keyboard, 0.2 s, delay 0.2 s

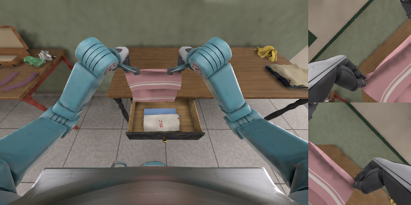R 116 290 392, 0 94 34, 0 -34 94, 0, tips 16 38 124, 21 49 125, 5 49 126. L -119 290 392, 0 94 34, 0 34 -94, 0, tips 14 -37 124, 21 -48 125, 5 -48 124. Base. Head 0 55. Camera 1400, 0 82 57, 100 0 0

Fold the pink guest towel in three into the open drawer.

B -5 -19 0.9
